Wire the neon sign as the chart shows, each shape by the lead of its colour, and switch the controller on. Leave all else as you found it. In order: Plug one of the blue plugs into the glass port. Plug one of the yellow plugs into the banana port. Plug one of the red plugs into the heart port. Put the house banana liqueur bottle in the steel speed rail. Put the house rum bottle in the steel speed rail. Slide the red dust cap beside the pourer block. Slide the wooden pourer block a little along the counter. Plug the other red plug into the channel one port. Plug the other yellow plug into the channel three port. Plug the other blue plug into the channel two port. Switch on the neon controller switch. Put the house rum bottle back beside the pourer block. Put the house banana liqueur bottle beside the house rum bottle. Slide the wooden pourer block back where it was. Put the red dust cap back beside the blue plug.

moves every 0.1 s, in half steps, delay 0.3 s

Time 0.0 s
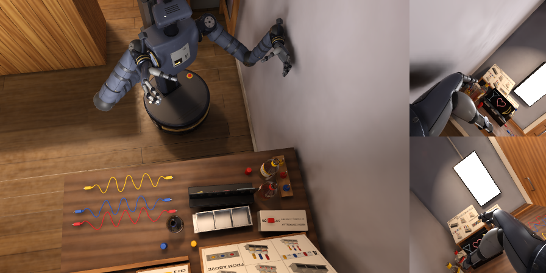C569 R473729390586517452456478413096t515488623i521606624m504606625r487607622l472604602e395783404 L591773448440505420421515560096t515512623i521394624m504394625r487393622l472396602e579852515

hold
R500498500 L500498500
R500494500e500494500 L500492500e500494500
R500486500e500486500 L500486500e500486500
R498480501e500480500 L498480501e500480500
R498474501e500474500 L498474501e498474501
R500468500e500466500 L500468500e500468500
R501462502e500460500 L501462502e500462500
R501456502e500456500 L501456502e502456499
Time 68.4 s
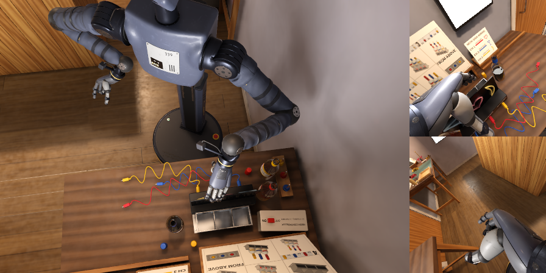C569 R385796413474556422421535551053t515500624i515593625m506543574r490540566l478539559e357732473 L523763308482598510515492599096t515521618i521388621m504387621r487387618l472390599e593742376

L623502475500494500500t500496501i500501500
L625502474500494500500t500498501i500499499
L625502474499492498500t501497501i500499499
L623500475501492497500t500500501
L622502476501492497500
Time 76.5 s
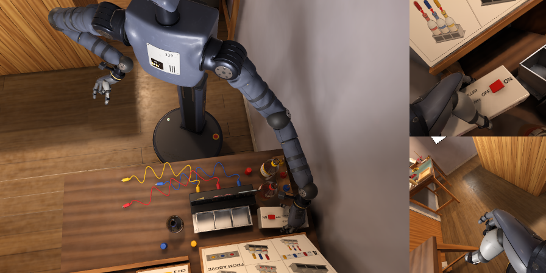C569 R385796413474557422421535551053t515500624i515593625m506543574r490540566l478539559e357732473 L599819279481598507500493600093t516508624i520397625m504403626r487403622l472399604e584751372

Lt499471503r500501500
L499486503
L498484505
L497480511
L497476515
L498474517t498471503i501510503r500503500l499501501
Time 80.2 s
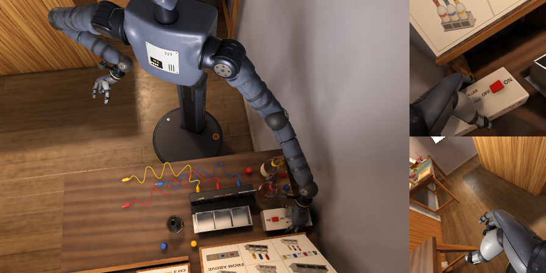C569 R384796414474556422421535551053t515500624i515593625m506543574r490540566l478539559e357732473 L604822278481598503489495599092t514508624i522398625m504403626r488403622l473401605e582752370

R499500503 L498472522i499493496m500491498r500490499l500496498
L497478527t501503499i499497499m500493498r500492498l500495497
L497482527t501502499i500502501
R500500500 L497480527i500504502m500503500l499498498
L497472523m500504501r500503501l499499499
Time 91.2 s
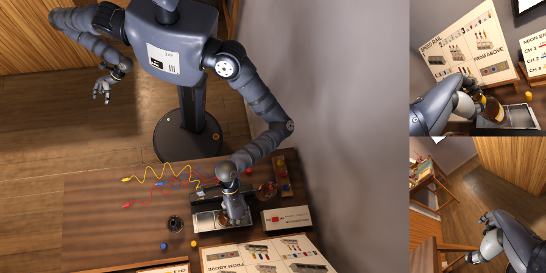C569 R385796413474557422421535551053t515500624i515593625m506543574r490540566l478539559e357732473 L532766277492599486454509588018t516471625i522437626m504438625r488445622l472443609e583743358

hold
hold
L502498503
L505500504
L506502506
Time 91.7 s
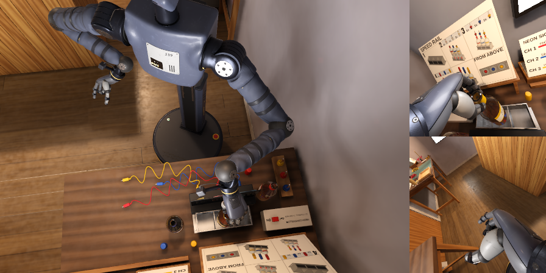C569 R385796413474557422421535551053t515500624i515593625m506543574r490540566l478539559e357732473 L532766277492599486454509588018t516471625i522437626m504438625r488445622l472443609e583743358

L506502506
L505500504
L504498503
hold
hold
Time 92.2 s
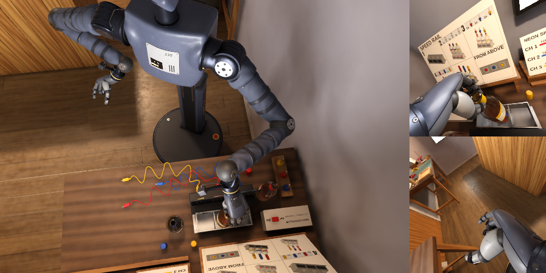C569 R385796413474557422421535551053t515500624i515593625m506543574r490540566l478539559e357732473 L533768277492599486454509588018t516471625i522437626m504438625r488445622l472443609e584742359

hold
hold
L499494503
hold
L497494504
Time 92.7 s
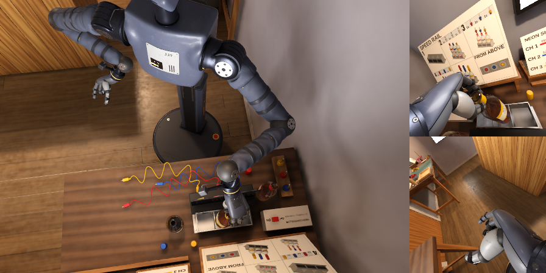C569 R385796413474557422421535551053t515500624i515593625m506543574r490540566l478539559e357732473 L533768277492599486454509588018t516471625i522437626m504438626r488445622l472443609e584742360

hold
hold
L498496501
hold
L499494503
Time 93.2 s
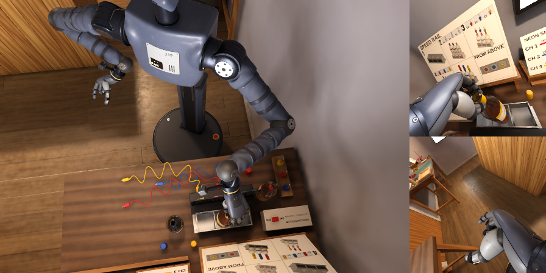C569 R385796413474557422421535551053t515500624i515593625m506543574r490540566l478539559e357732473 L533768278492599486454509588018t516471625i522437626m504438626r488445622l472443609e584743360

hold
L497494504
hold
hold
hold
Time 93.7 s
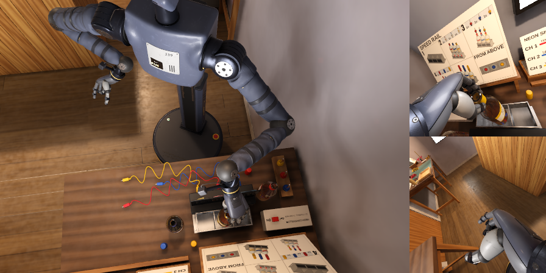C569 R385796413474557422421535551053t515500624i515593625m506543574r490540566l478539559e357732473 L533768278492599486454509588018t516471625i522437626m504438626r488445622l472443609e584743359

L500502500
L500508500
hold
L499498503
hold
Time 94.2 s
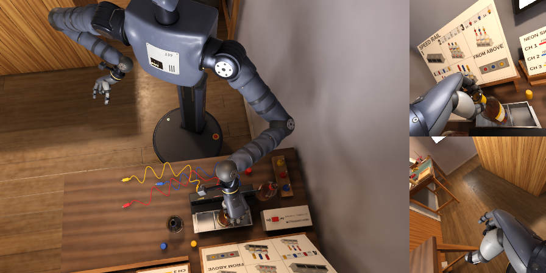C569 R385796413474557422421535551053t515500624i515593625m506543574r490540566l478539559e357732473 L533770278492599486454509588018t516471625i522437626m504438626r488445622l472443609e584743360

hold
hold
Lt503472489i498520492m500511495
L501500502
L500510500
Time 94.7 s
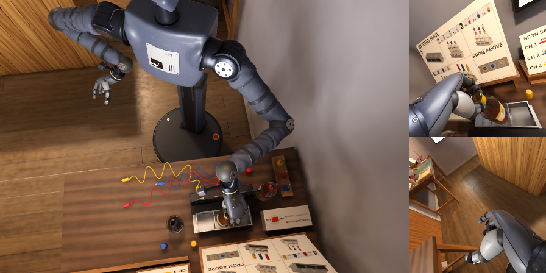C569 R385796413474557422421535551053t515500624i515593625m506543574r490540566l478539559e357732473 L533770278492599486454509588018t516471625i522437626m504438626r488445622l472443609e584744360

L498522501
L501532502
L501540502
L500542500
L500534500
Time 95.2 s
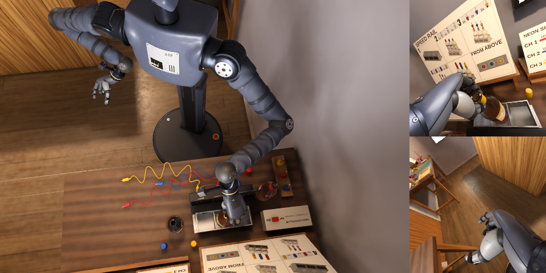C569 R385796413474557422421535551053t515500624i515593625m506543574r490540566l478539559e357732473 L533775277492599486454509588018t516471625i522437626m503439625r488445622l472443609e583745361

L499520503
L499510503
L498502501
L499500503
hold
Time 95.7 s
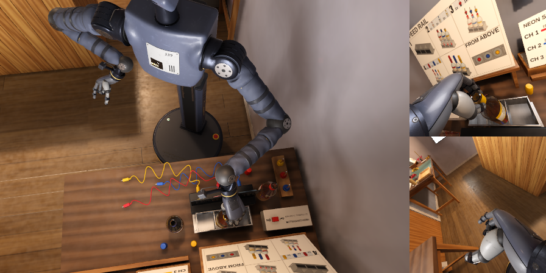C569 R385796413474557422421535551053t515500624i515593625m506543574r490540566l478539559e357732473 L533784277492599486454509588018t516471625i521437626m503439625r488445622l472443609e582748364

hold
hold
L500502500t501478493i499515495m501508496
Lt500492498i499505499m500503499
L499502503t500501500i500499500m500499500r500499500l500499500
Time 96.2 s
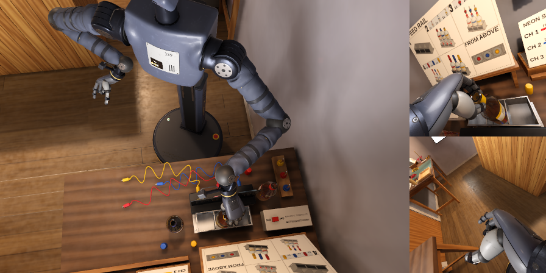C569 R385796413474557422421535551053t515500624i515593625m506543574r490540566l478539559e357732473 L533785277492599486454509588018t516471624i522437626m503439625r488445622l472443609e582748364

Lt500502500i500498500m500498500r500497500l500497500
Lt500503500i500497500m500497500r500496500l500496500
L498498501t500504500i500497500m500496500r500495500l500495500
L498482501t499510500i500490499m500488500r500486500l500488501
L501462502t499515500i499482498m501480499r500481500l499484501
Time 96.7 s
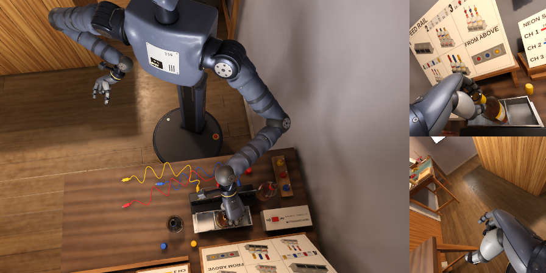C569 R385796413474556422421535551053t515500624i515593625m506543574r490540566l478539559e357732473 L533785277492599485454509588022t516473625i522434626m503436626r488443622l473441609e582748364

L513434507500496500500t499512500i499486499m501486500l499484501
L530420517500490500500t500506500i500494500m500494500r500489500l500487499e527464494
L556442535500480500500i500501500r500494500e544460517
L581478551500470500500m500501500
L593498560500466500500
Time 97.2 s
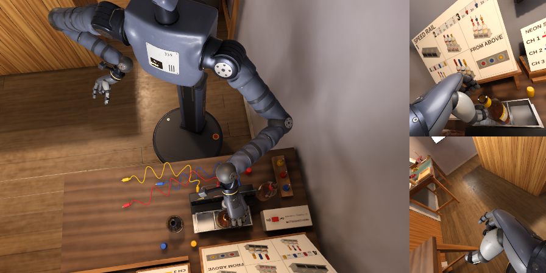C569 R385796413474557422421535551053t515500624i515593625m506543574r490540566l478539559e357732473 L536773279492599485451509587056t515488625i521416625m504417625r488421622l472419610e585744363

L596500561502466499500
L595500559503466501500
L594500558500466500500
L595502559502466499500
L592504558502466499500
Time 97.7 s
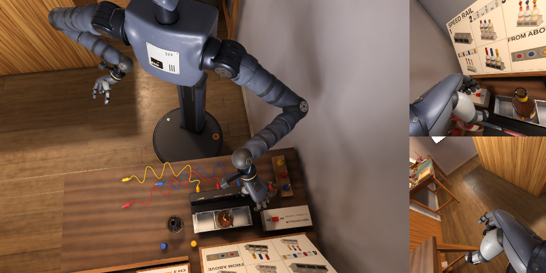C569 R385796413474556422421535551053t515500624i515593625m506543574r490540566l478539559e357732473 L557770292496599484430509571055t515488625i521418625m504418625r488418622l472416609e596736374

L580514549502472499500
L562522537502478499500e497512552
L534528520e498506529
L510528506499496498500e498504513
L500520500
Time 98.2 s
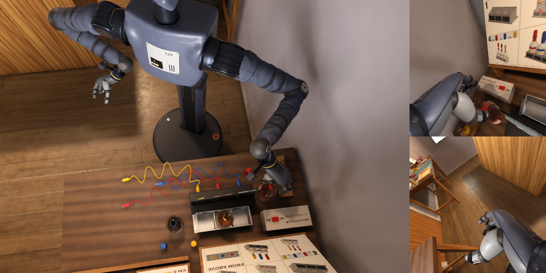C569 R385796414474556422421535551053t515500624i515593625m506543574r490540566l478539559e357732473 L580771307500599484413508549055t515488625i521418625m504418625r488418622l472416609e600738394

L500506500
hold
hold
hold
hold
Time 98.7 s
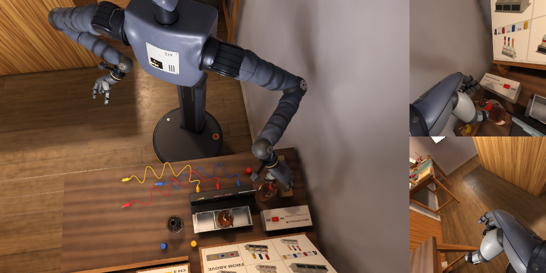C569 R385796413474557422421535551053t515500624i515593625m506543574r490540566l478539559e357732473 L583776308501599483411509545055t515488625i521418625m504418625r488418622l472416609e599739398

hold
hold
L500500500
L502500499
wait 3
L500512500
L498526501
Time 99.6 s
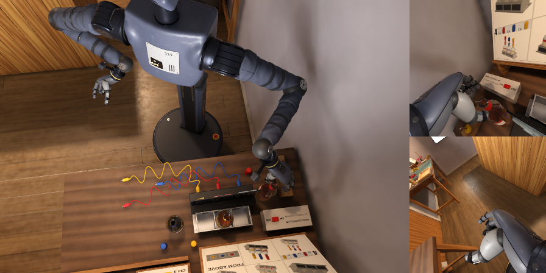C569 R385796413474556422421535551053t515500624i515593625m506543574r490540566l478539559e357732473 L583776308501599484411509545055t515488625i521418625m504418625r488418622l472416609e599739398

L498538501
L500542500t500496500i500504500m500504500r500504500l500505500
L500536500500498500500t500495500i500505500m500505500r500505500l500506500e496506500
L500524500i500505500m500505500r500505500l500506500
L500510500t499496500i500505500m500505500r500505500l500506500
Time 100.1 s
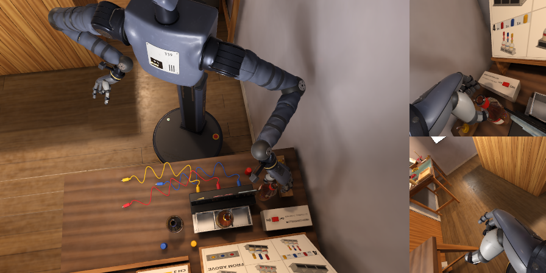C569 R385796413474556422421535551053t515500624i515593625m506543574r490540566l478539559e357732473 L583782308501599484411509546055t515488625i521418625m504418625r488418622l472416609e598740399

Lt499496500i500504500m500505500r500505500l500506500
Lt500496500i500505500m500505500r500505500l500506500
Lt500495500i500504500m500505500r500505500l500506500
Lt500495500i500504500m500505500r500505500l500505500
Lt500495500i500504500m500505500r500505500l500505500
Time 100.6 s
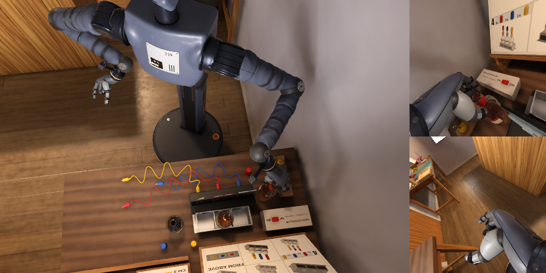C569 R385796413474556422421535551053t515500624i515593625m506543574r490540566l478539559e357732473 L583786308501599484411509545038t515481625i521427625m504428625r488427622l472427609e598742399

Lt500494500i500504501m500505500r500505500l500505500
Lt500494500i500504501m500505500r500505500l500505500
Lt500494500i500505500m500506500r500505500l500505500
Lt500499499i500508499m500506499r500506500l500505500
Lt500496499i500503499m500501499r500506500
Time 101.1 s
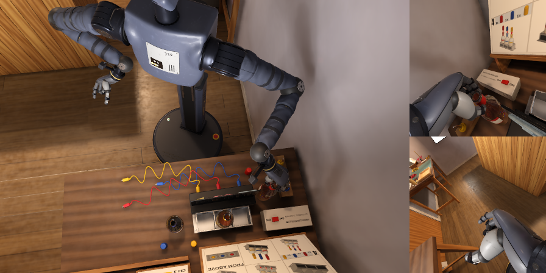C569 R385796413474557422421535551053t515500624i515593625m506543574r490540566l478539559e357732473 L583786308501599484411509545025t515474625i521433626m504435626r488434622l472435609e598742399

Lt501485496i500507498m500502499
Lt502473491i499511496m500504498
L500492500t504467487i499516494m500508497
L500480500t503476492i499513496m500507497
L499464498t503478493i500514496
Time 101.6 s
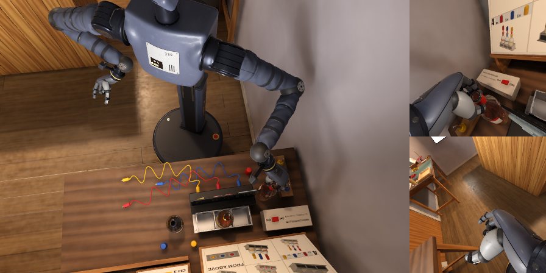C569 R385796413474557422421535551053t515500624i515593625m506543574r490540566l478539559e357732473 L583786308501599484411509545020t515472625i521436626m504438625r488442622l472441609e598742399

L500448500t503475491i499516494m501508496
L498432501t503472489i499518494m501509496e512482489
L497424502t503471489m501510496e512478484
L498428501m501509496e509482483
L500438500e507486484
